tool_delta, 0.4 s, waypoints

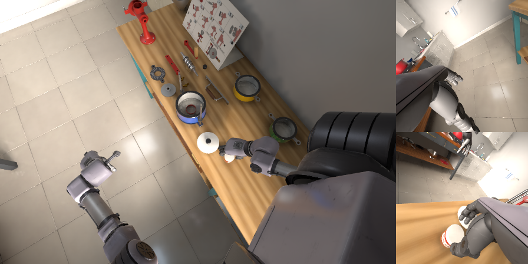R 149 892 200, 0 100 0, -95 0 31, 53, tips 15 13 124, 24 81 125, 5 81 125, -11 40 66, -27 38 59. L -412 848 159, 0 100 0, 84 0 -54, 96, tips 15 12 123, 26 -105 124, 5 -106 125, -16 -106 122, -40 -102 103. Base. Camera 971, 0 94 33, 100 0 0

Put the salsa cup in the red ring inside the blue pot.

R499501531499500501511t500495500i500505500m500505500r500500500l500500500 L500500500 B500500500
